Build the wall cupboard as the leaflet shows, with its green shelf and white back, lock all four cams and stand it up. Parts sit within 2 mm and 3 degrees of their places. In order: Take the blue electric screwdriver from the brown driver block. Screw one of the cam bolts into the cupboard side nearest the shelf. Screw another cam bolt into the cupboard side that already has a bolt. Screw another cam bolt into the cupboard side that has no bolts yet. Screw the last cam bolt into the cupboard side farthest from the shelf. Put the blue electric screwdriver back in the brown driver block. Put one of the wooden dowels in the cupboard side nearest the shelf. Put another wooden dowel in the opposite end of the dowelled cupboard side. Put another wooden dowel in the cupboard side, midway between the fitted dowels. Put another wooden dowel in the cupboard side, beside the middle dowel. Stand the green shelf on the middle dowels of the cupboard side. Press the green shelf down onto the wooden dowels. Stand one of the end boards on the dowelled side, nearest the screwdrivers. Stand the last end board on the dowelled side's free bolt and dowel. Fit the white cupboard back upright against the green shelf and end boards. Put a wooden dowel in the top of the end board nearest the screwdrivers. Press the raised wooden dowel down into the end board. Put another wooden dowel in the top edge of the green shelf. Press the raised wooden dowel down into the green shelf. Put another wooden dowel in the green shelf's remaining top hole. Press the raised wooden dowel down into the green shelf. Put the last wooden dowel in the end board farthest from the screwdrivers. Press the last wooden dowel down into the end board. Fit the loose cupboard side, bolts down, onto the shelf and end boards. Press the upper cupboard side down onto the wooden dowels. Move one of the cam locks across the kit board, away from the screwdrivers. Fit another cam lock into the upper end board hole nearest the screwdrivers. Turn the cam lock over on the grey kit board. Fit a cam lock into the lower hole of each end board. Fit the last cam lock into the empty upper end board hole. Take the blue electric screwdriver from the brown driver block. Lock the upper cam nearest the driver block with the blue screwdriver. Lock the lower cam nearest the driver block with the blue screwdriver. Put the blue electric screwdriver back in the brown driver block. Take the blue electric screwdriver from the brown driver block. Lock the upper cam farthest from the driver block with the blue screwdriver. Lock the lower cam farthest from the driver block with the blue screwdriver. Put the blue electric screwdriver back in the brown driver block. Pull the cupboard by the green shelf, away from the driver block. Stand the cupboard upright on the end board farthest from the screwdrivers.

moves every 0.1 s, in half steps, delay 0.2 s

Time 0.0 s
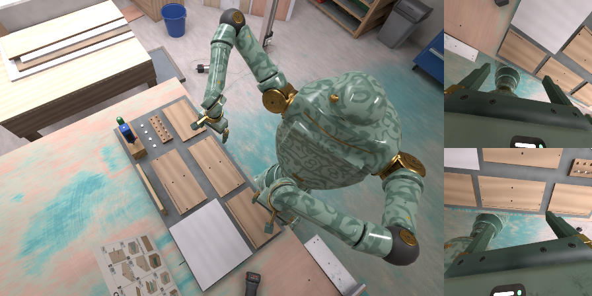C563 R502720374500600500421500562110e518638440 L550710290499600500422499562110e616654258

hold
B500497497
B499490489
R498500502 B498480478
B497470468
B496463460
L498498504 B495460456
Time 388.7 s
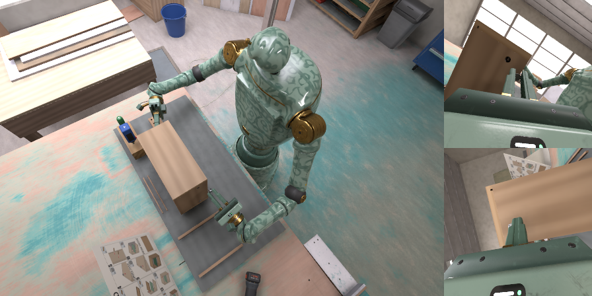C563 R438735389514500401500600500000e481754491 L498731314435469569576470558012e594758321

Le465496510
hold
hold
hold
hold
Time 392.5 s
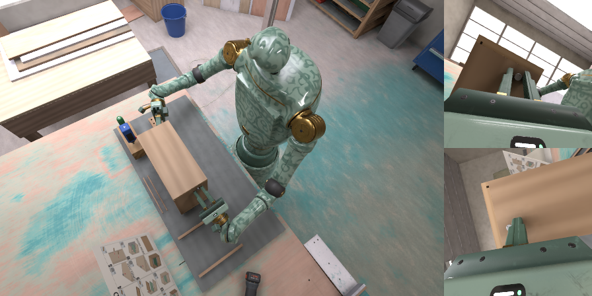C563 R441735385514500401500600500000e481755489 L487728316441460570580474553022e572759328

R502500500 L507498490
hold
hold
hold
L500498500500500500478
hold
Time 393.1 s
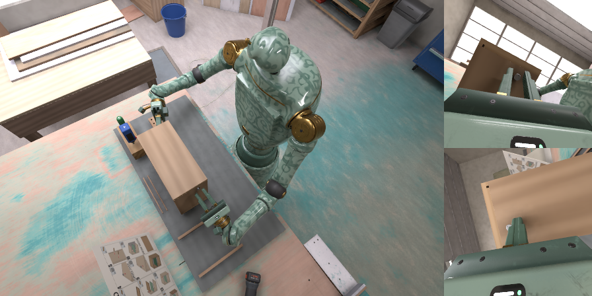C563 R441735385514500401500600500000e481755489 L489728314441460570580474553022e573758326

hold
hold
L500500504
L496500508
L495500510
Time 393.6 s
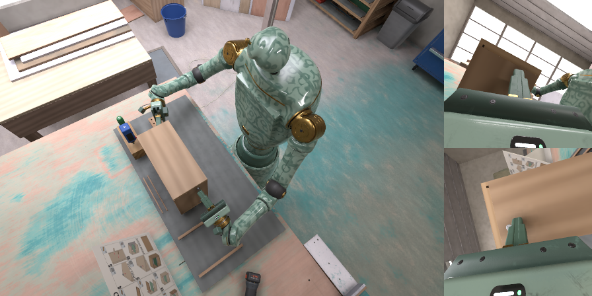C563 R441735385514500401500600500000e481755489 L488727314441460570580474553000e573758326

L495500510
L495500510
L493498512
L495498510
L493498512
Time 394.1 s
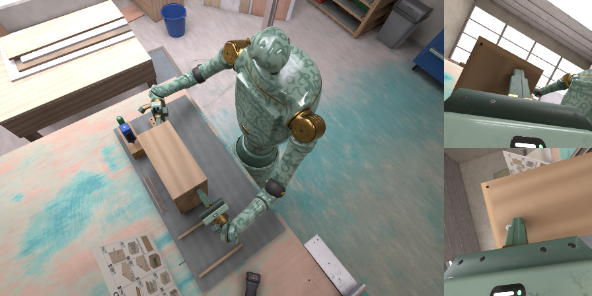C563 R441735385514500401500600500000e481755489 L487728316441460570580474553000e572759327

hold
L493498512500502500500
hold
hold
R491500517 L500498502
R476500536502500502500 L506498494
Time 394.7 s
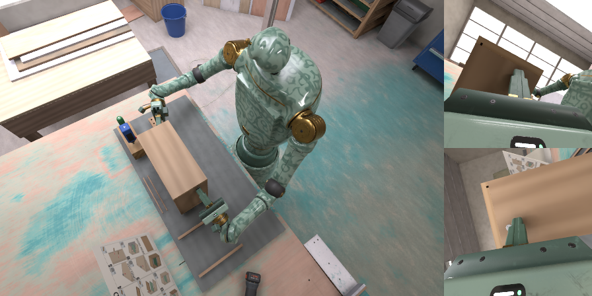C563 R441735385514500401500600500000e481755490 L487728316441459569581474553000e572759328

R459498549513502511500 L515498481
R453498547529506520500e466456536 L520496471500500498500e503494490
R454500529544510531500 L520478465501498486500e507494488
R455500513554510539500 L514458469502498470500e520488475
R456500507561508542500 L499442490503498456500
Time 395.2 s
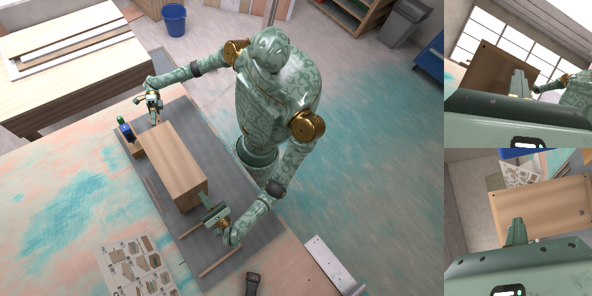C563 R433735394511516402490598515000e478750495 L490727312440460570580472553000e572758326

R454498505563506540500 L485438511505498448500
R452498503564504538500 L474444526506496441500
R452496503564500536540 L470452530508494437500
R452492501564496534540 L468462534508490435500
R452490499566494530540 L466472540510486433500
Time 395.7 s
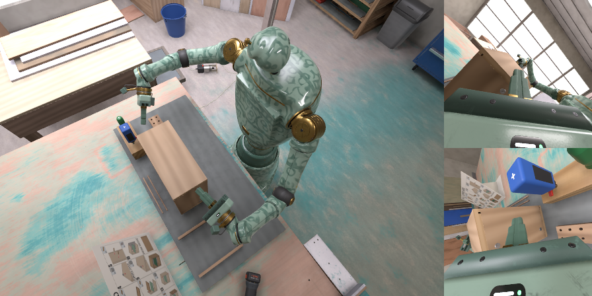C563 R421736395491566425461567563000e462730494 L487713312427488567559438553000e578752316

R452490495566492526525 L463484544510482431500e495434448
R453490493564492524500 L463494546510478431500
R463490488551492519500 L461502548510470431500
R475490487535494512500 L463506548510464431500
R489496491516498505500 L463510550510458431500
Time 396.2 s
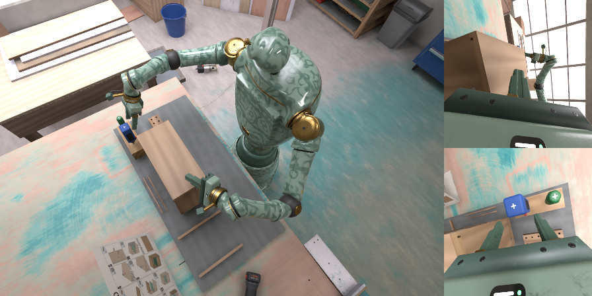C563 R408734394475592471446511583065e451712473 L477708324423530556503414550000e578736302

R498500496506500502500 L465512548508456433500e427414492
L472514540505462448500
L482512527502472462500
L491506515501486478500
hold
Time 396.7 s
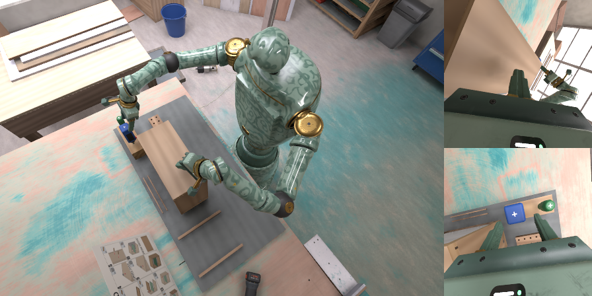C563 R405733393472594481444500583065e450707463 L468711335433566534443425534000e564715298

hold
hold
R500508498
R496520496
R491538491
R487550487498500500500
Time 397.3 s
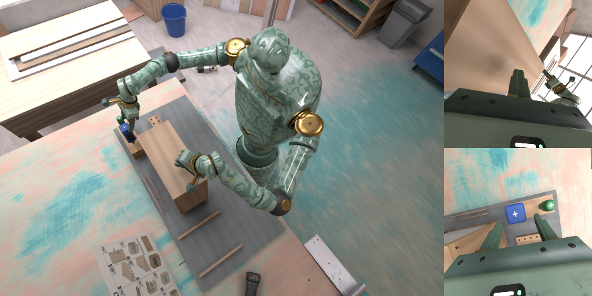C563 R405734392472594481444500583065e451708463 L467711336437571532437429532000e560711299

R487554487
R487550489
R489544491
R490538493
R492530494
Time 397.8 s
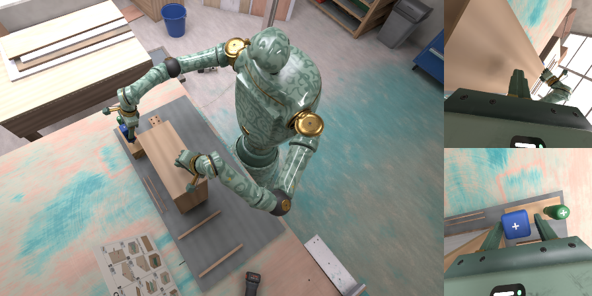C563 R402746389472594481444501583065e452714461 L467711336437571532437429532000e560711299

R494520496
hold
hold
hold
R500500502500500500460
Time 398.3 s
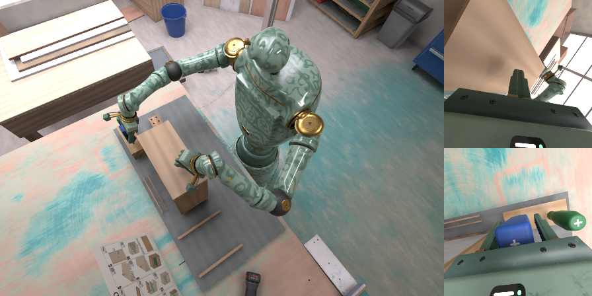C563 R400753388472594480444501583065e453717459 L467711336437571532437429532000e560711299

R500500502500500500460
R500498502500500500460
R502498500500500500490
R502498500500500500490
R502498500500500500490
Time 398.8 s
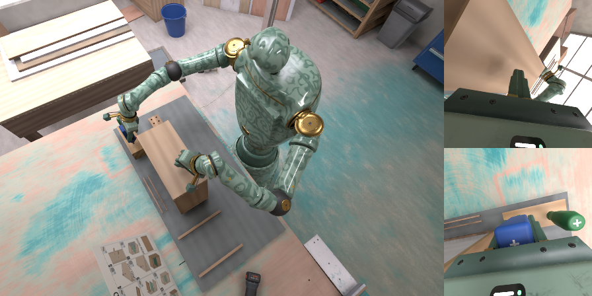C563 R400753388472594481444500583042e453717459 L467711336437571532437429532000e560711299

R502498500
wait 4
R504496500
hold
hold
hold
R502488500
R502476500
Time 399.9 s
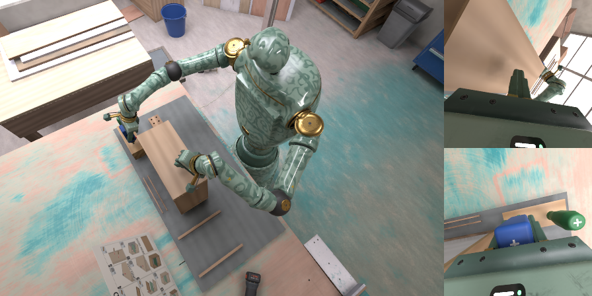C563 R400753388471594481444500583042e453717459 L467712336437571532437429532000e560711299

R504458500
R504444500
R504436500
R502436500
R502438500
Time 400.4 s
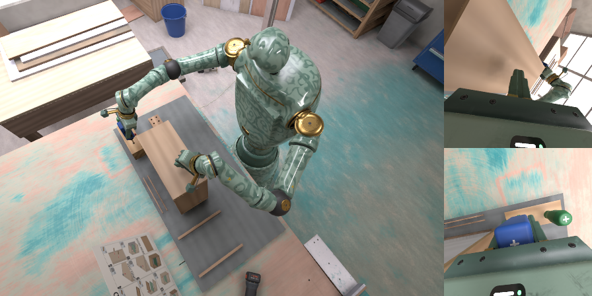C563 R400744388471594481444500583042e452713458 L467711336437571532437429532000e560711299

R504440502496502498500
R511446511481508489500
R520456525465514478500
R526478536448520467500
R531498544439524460500
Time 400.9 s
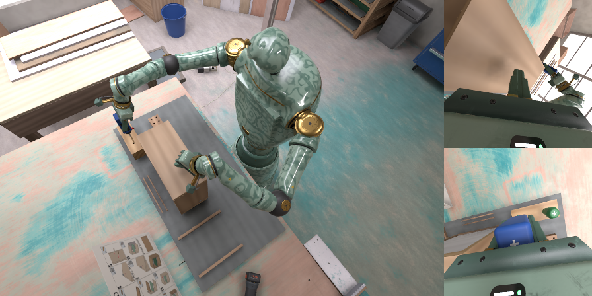C563 R401730389476593474448510585042e451706459 L467712336437570532437429532000e560711299

R531508548439524454500 L502500502
R531508552441520450500e530560596
R529506554445516445500
R527506556448514443500
R525506557452510443500
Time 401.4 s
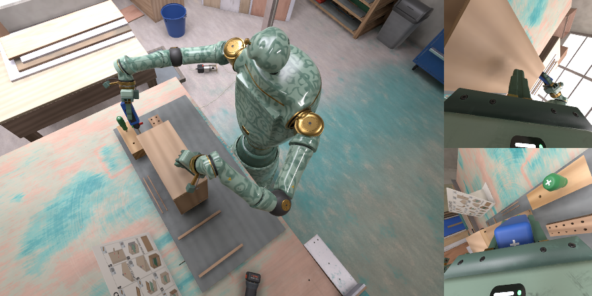C563 R409730400500573431479567571042e454718484 L467712336437571532437429532000e560711299

R527504556454508441500
R529502552458504442500
R531502544463500446500
R526502528471498456500e525538511
R521500515480498469500e520540497
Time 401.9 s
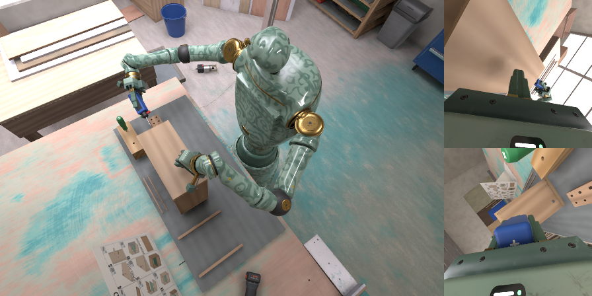C563 R416731414522533408525589538042e464728500 L467712336437571532437429532000e560711299

R514500505489498485500e514526495
R508498502496500494500
hold
hold
R500498500
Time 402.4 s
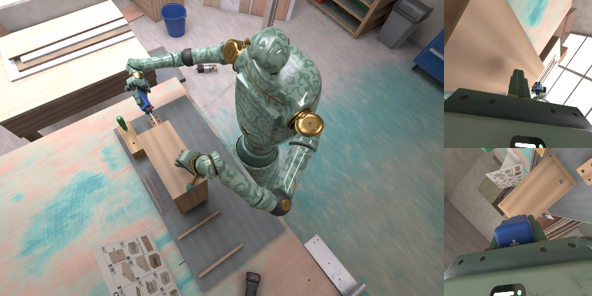C563 R420731417527517405542587528042e468735501 L467712336437571532437429532000e560711299

hold
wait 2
R504498496 L502506500
R506498492 L502514500
R507496488498500500500 L502524500
R509496487 L502530502
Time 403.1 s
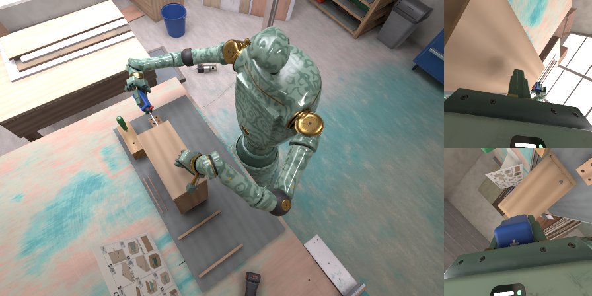C563 R420731417527517405542587528042e468735501 L467712336437571532437429532000e560711299

R507496492 L502530500
R506496496 L502524500
R504498498 L502518500
L500520500
L500520500
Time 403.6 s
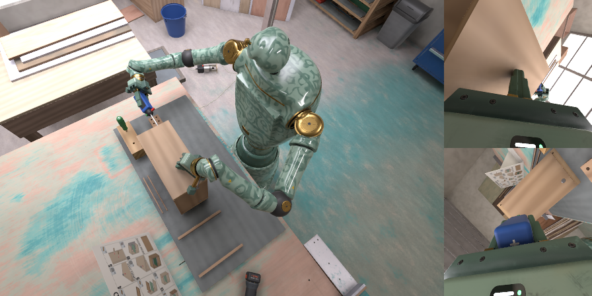C563 R422731415527516405542587527042e469736501 L467718336436570532438428532000e562715299

hold
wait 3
R498498498
hold
hold
hold
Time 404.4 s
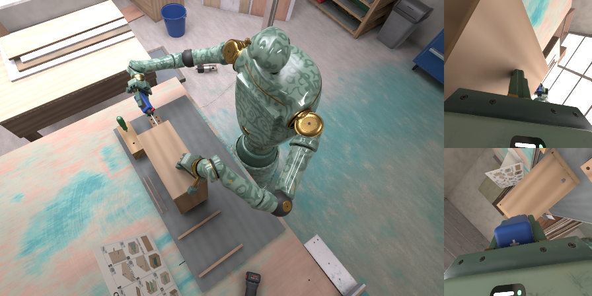C563 R422731414527516405542587527042e469736501 L467718336435569532438428531000e563716299

R500498496
R502498494
R504498492
R504498494
R506498492
hold
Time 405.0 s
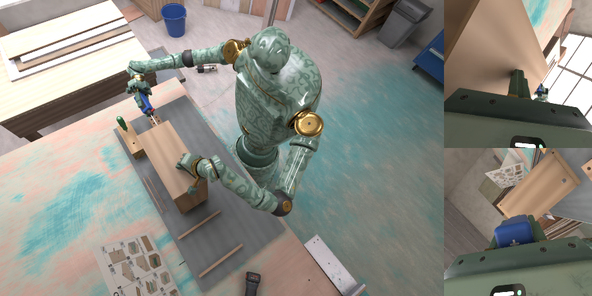C563 R422731414527516405542587527042e469736500 L467718336435569532438428531000e563716299

hold
R505498490
hold
hold
hold
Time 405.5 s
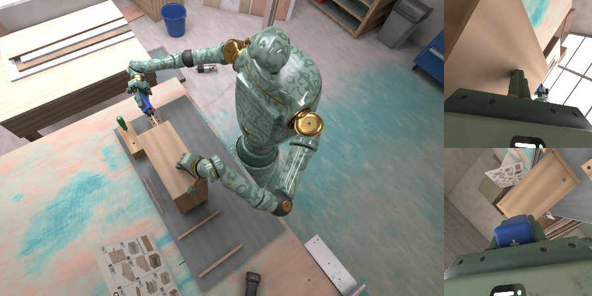C563 R422731414528516405541587527042e469736500 L467718336435569532438428532000e563716299

R504498492
hold
hold
R503500490
R505500488
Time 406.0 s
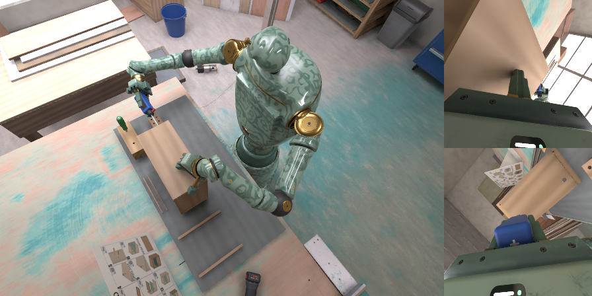C563 R422731413528516405541587527042e469736500 L467718336435569532438428531000e563716299

R505498486
R507498486 L500520500500500496500
R507498484
R507500484
hold
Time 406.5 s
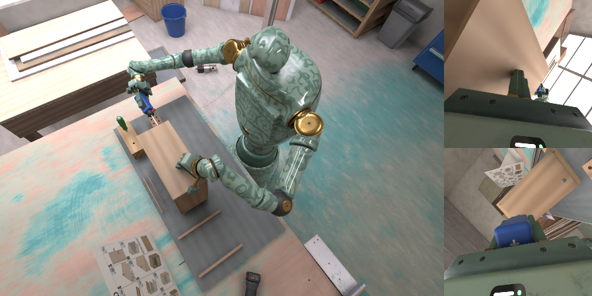C563 R422731413527516405541587527042e469736500 L467718336435569531438428532000e563716299

R509500483
hold
hold
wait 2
R502500492
R494500502
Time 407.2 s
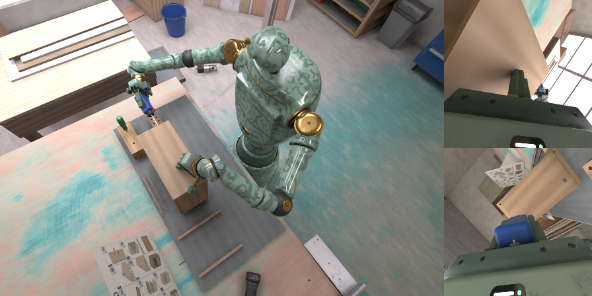C563 R422731413527516405540588526042e469737500 L467718336435569531438428532000e563716299

R487498515
R480502527502502498500
R476526536509500489500e498498496
R480556533517498479500e495502486
R491586515524498468500e495504482
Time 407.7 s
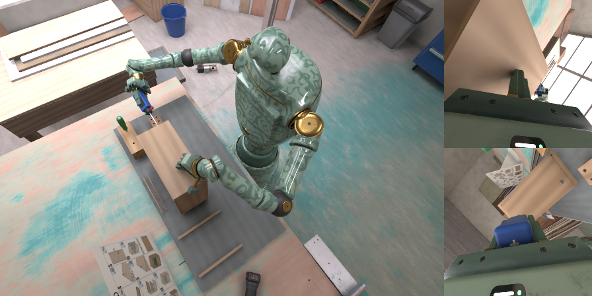C563 R419732417528517405542586528042e468735501 L467718336435569532439427531000e563716299

R504604498532500462500e495506478
R509612489536502460500
R511612489536502460500
R511612491536504462500
R511604491534506464500
